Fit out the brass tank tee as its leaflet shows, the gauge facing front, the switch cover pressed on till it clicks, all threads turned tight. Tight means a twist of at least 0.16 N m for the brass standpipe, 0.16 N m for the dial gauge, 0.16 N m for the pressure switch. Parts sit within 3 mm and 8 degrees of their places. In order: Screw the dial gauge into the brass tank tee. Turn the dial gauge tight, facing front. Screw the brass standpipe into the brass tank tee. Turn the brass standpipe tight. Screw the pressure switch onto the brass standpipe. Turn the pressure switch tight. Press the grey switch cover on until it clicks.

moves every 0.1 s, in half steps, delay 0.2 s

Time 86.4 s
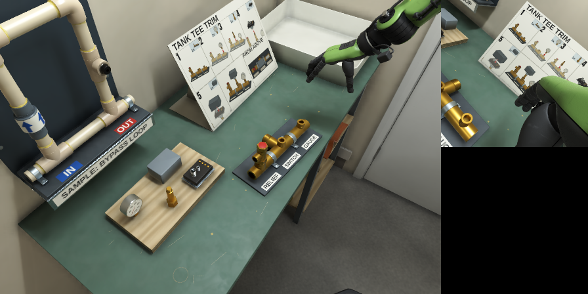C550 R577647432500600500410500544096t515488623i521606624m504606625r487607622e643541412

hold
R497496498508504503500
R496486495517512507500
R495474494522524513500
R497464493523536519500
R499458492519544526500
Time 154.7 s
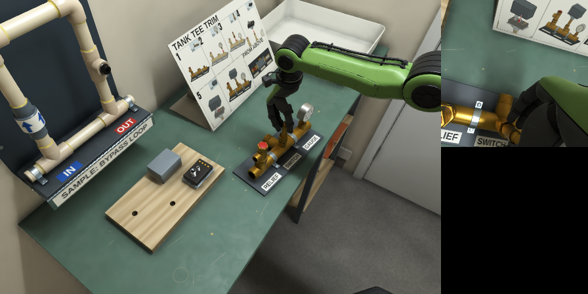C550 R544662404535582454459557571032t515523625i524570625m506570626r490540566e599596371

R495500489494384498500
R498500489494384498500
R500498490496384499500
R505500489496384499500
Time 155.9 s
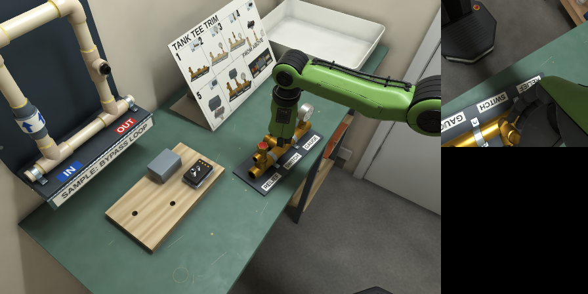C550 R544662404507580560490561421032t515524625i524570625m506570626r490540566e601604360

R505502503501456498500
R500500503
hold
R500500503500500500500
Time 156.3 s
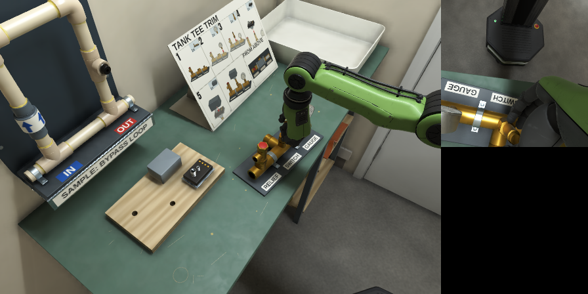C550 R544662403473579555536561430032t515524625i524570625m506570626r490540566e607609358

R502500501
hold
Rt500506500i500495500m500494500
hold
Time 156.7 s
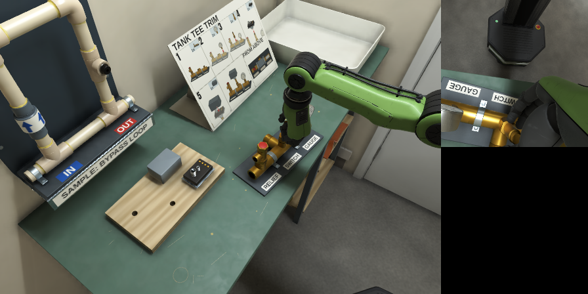C550 R544662404473579555537561430032t515524625i524570625m506570626r490540566e607609358

Rt500506500i500495500m500494500
Rt500505500i500495500m500500499
Rt500500499i500495500
Ri500495500
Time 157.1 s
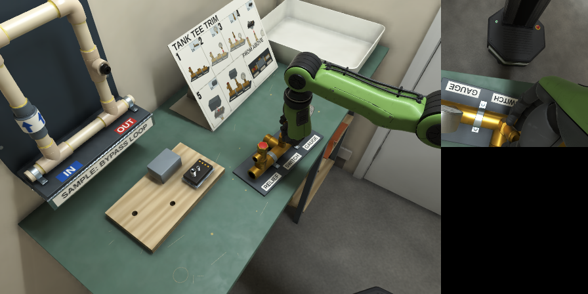C550 R545662404473579555537561430023t515528625i524565625m506567626r490540566e607609358

Rt500505498i500498499m500495499
Rt500511498i499496499m500493499r500500498
Ri499497498m500494499r500500497
R499500502t500511498m500494498
R497502500500524500500t501512497i499496498m499492497r500500497
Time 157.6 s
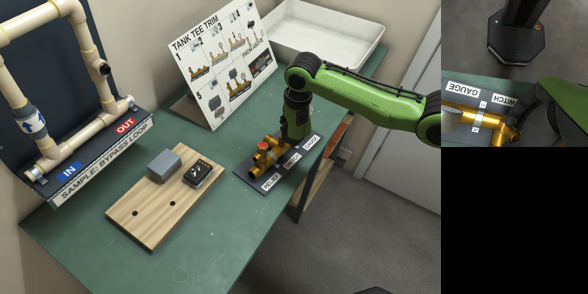C550 R545662404473579554537561430021t515529624i524563626m506567626r490540566e607609358

R493502500499564502500t501513497i499495499r500500497
R490502500499598502500t501515496i499495499m499491497
R489502502502610501500r500500497
R489502505502612501500i499494498m500491497
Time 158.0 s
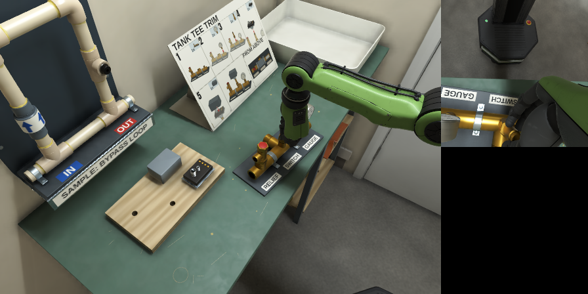C550 R544662404484580558522560423019t515530624i524562625m506567625r490540562e605607359

R489502505502612501500r500501497
R491502509503614502500
R493502510504614501500
R495502511504616501500i499495499r500501498
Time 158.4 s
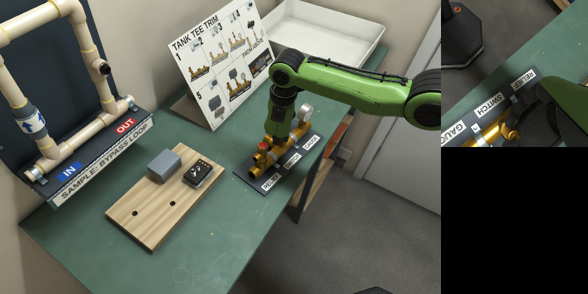C550 R544662403530579553461561431019t515530624i524562625m506566625r490540559e598599363

R498502513504616501500
R501502513504616501500
R502500514506616502500t503516496i499496499r500502499
R505500513506616502500
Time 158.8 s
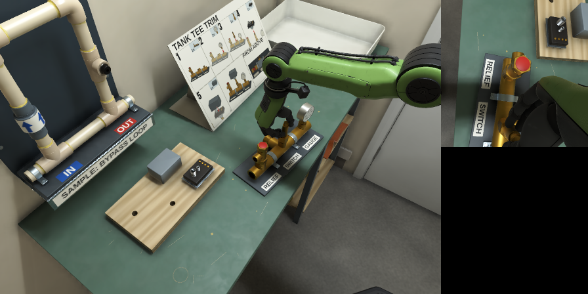C550 R544662404559579516423561482019t514529625i524561625m506566625r490542556e593590368

R508500513506616502500
R510500510506614502500
R511500508508614503500t505515496
R513500506508614503500
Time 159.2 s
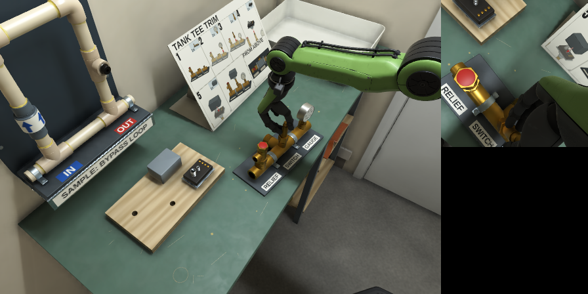C550 R543662404552580470435559547019t513530624i524561625m506566625r490544555e595591371

R514500505507612505500
R513500502507610505500
R513500499505610506500
R512500496504610505500
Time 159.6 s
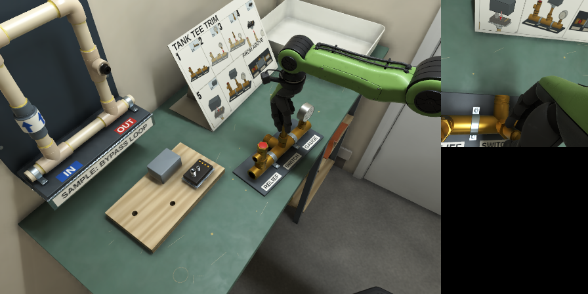C550 R544662404513584447488554583017t514532624i524561625m506566625r490544555e603600369

R511502495503610507500i499495498m500491496
R507502493501610508500
R507502490501608508500
R504502491501608508500
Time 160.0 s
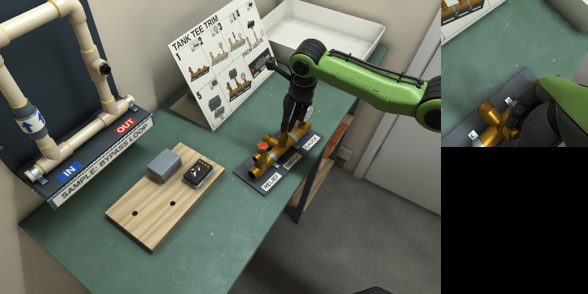C550 R544662404469585457548553570016t516532624i524561625m506565625r490544555e610608366

R503502490499608509500
R500500490500586507500t501507499i500498500m500496499
R499500494499544504500t500501500i500501500m500500501
Rt500500499i500502500m500502500
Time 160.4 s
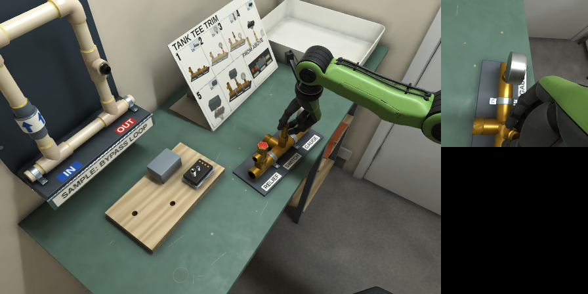C550 R545662404444582494580556519017t516531624i523560625m506565625r490544555e613612362

Rt501499499i500503500m500503500
R497500498500500500500t501498499i500504500m500505500
Rt501495500i500507500m500505500r500499503
Rt500495500m500502500r500497506
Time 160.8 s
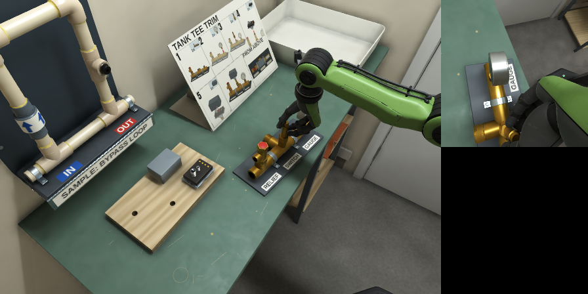C550 R545662404442582505582558503021t515528624i524562625m506567625r490544555e612612361

Rt499497500r500497507
R499500502501476498500i500502500m501500500r500498507
R498500506501436496500
R497500510500406493500r500500503
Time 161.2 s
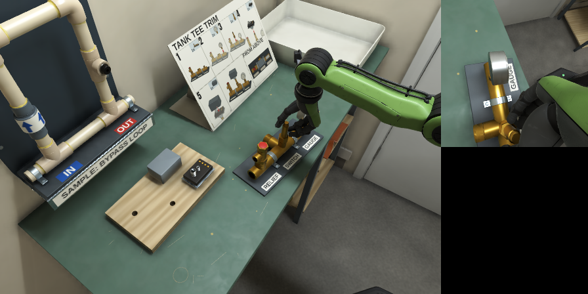C550 R545662404442582505582558503031t516524624i524569625m506570625r490541560e612612361

R496498509499394492500
R493500507499392492500r500500501
R491500506497392490500
R492500504496392492500
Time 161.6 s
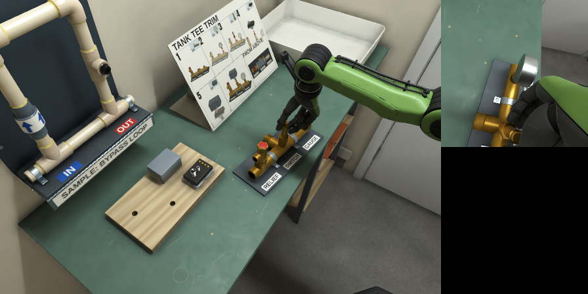C550 R545662404453584474570554547032t515524624i524570625m507571625r490540565e612610364

R492498504496390492500
R492500501495390494500
R490500500495390494500
R490500497492388494500
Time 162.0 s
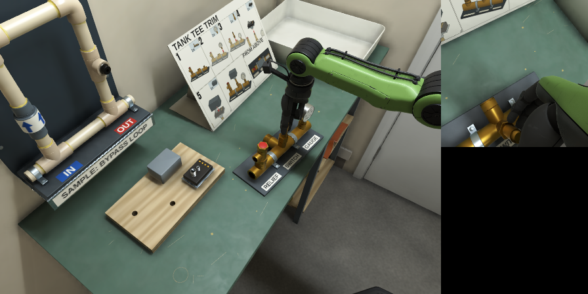C550 R544662404490585448520553582032t515523624i524570625m507571625r490540566e607604368

R491498496493386495500
R492498494493386495500
R494502491492386497500
R494500491494386498500
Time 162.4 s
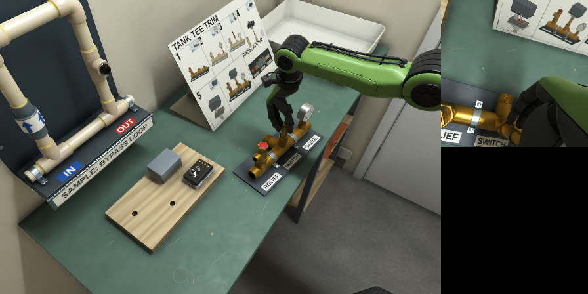C550 R544662404535581454459558571032t515523624i524570625m507571625r490540566e599595371

R495500489494384498500
R498500489496384499500
R501500488496384499500
R505500489496384499500
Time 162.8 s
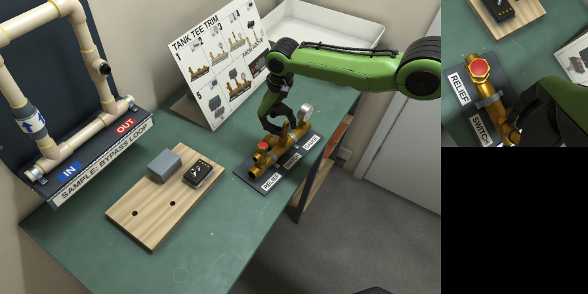C550 R544662404561579492423561517032t515523624i524570625m507571625r490540566e593589370

R506498492497384498500
R509500491497386498500
R509500494498386499500
R512500496498386499500
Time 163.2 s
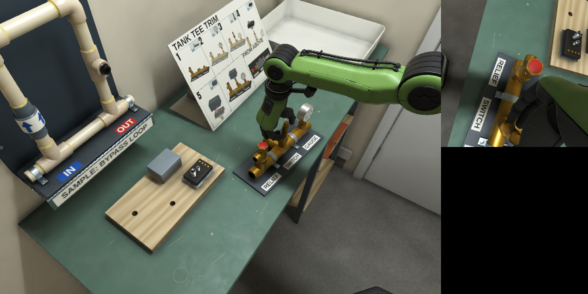C550 R544662404548579537436561453032t515523624i524570625m507571625r490540566e595595365

R513500499498388499500
R512500501501388498500
R509502504501388498500
R508502506501412498500
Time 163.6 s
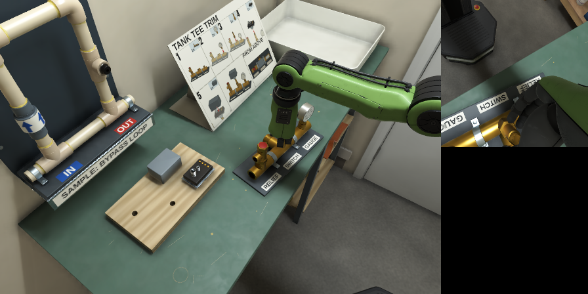C550 R544662403507580560490561421032t515523624i524570625m507571625r490540566e601604360

R504500505501456498500
hold
hold
R502500501
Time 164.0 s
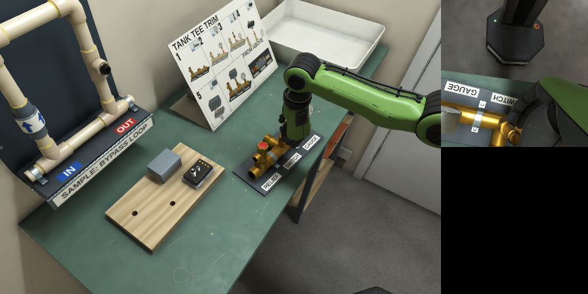C550 R544662404473579555537561430032t515523624i524570625m507571625r490540566e607609358

R502500501500500500500
hold
R500500500
Rt500504500i500497500m500496500
hold
Rm500496500
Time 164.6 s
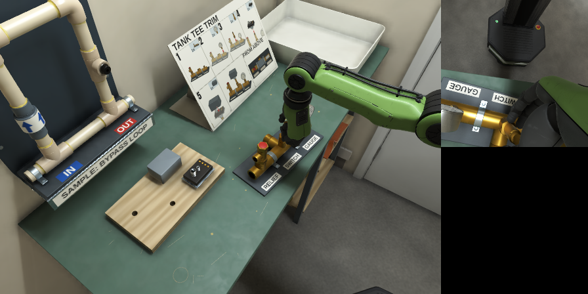C550 R544662404473579555537561430032t515523624i524570625m507571625r490540566e607609359

Rt500503500i500497500m500501500
Rt500503500
Ri500497500
Rt499503500i500497500
Rt499499500i500502500
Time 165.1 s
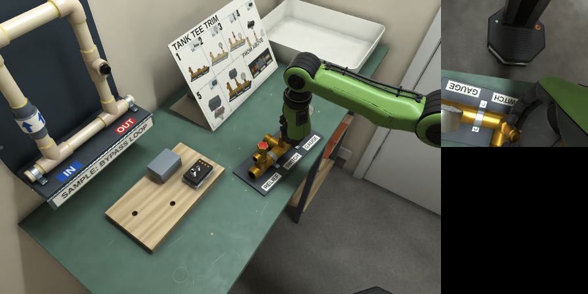C550 R544662404473579555537561430023t516529624i524566625m507569625r490540566e607609359

Rt500503499i499500500m500498500
Rt501505499i499499500m500497500r500500497
R498500499500522500500m500497499
R494502498499564502500t500505499r500500497
R491502499499596502500t501507498i500497499m499496498r500500497
R488502499499606502500t501508498
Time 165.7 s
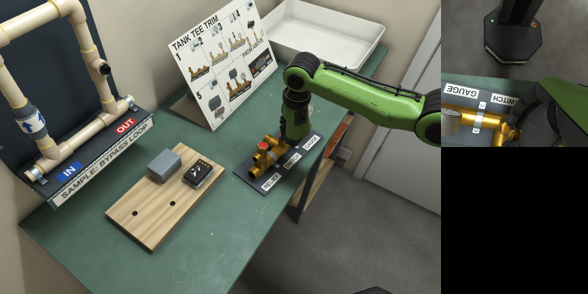C550 R544662404479579557529561426022t515530624i523565625m507568625r490540563e606609359

R487502501500608500500t502508498r500500497
R489500502502610501500i500497499r500500497
R490500503503610502500
R491500506503610502500r500501498
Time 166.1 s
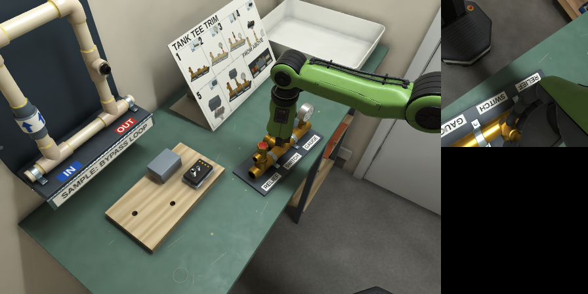C550 R544662404524580556470561426020t514531624i524564625m506568624r490540560e599602362

R493500507504612501500
R494500508504614501500
R496500509504614501500m501497500r500501498
R499500512506612502500t503509498
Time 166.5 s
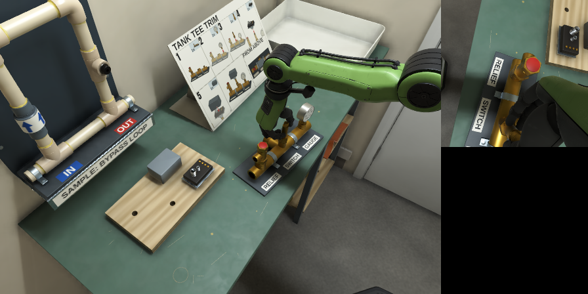C550 R544662404557579524427562471020t514531624i524564625m506567624r490541558e594593367

R502500511506612502500t504511497i499497499m500496499
R503500510508612503500t504512497i498496499r499501500
R506500509508612503500t504513496m500496499
R509498509508612503500i499495499m500495499
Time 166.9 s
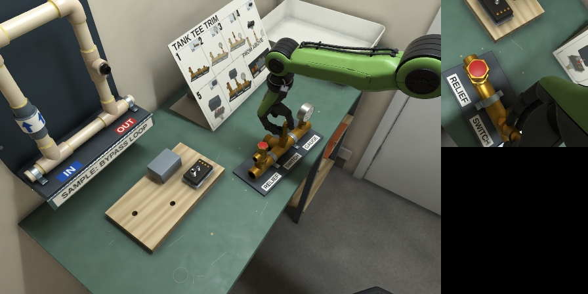C550 R544662404557579479428561534020t514530624i524564624m506567625r490542556e593589371

R510498507508610503500
R510500507507610505500
R511500505507608505500t503511497
R512498501505608506500
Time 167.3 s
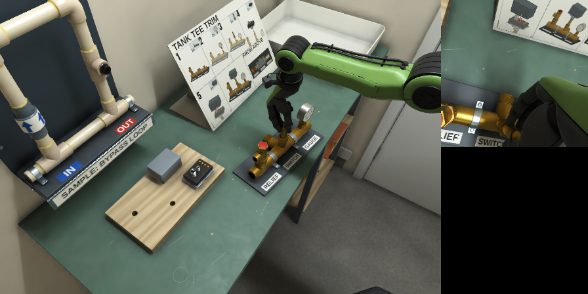C550 R544662404524583449473556578018t515532623i524563625m506566625r489543556e600597370

R510498500505606506500
R511500498503606507500
R510500497501584506500t502505499i499498499m500497499
R504500498500544503500t501500500i500501500m500501500
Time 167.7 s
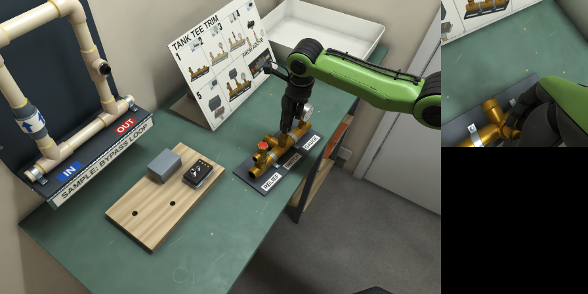C550 R544662404480585451533553578016t514533623i523562625m506566625r489543556e608606367

Rt502499500i500502500m500503500
Rt502498500i500504501m500505501
Rt502498499i500504500m500504500
Rm500502500
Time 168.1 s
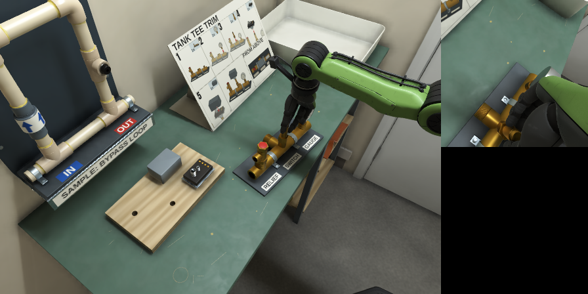C550 R545662404465585460553553566020t514530624i524564624m506567625r489543556e611609365

Rt500499500i500502500
Rt500499500
R497500500498480499500t500493501i500506500m500504500r500499504
R496500502500442497500t500492501i500506500m500505500r501498506
R492500504500414497500r501497507
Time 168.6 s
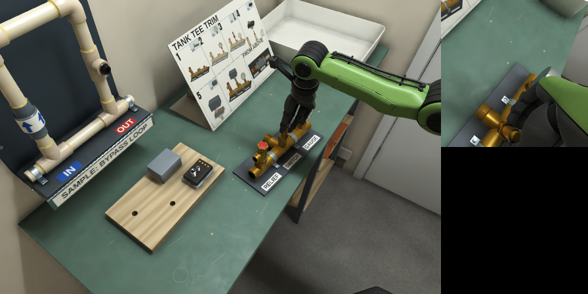C550 R544662404466585460553553566026t515528623i524568625m506570625r489543556e610608366

R493500503501404498500t500496501r500499505
R493498500506406502500r500499504
R495498497509408504500
R496498495514412505500t500499500i500501501
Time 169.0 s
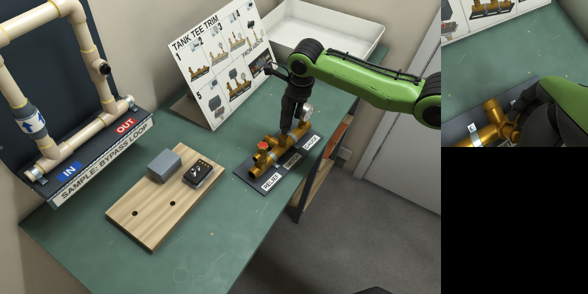C550 R544662404492585449514552584039t515520624i524574625m506575625r490540563e608605367

R497500493519414508500
R497500493524418512500
R499498492528424513500
R500498490531430515500
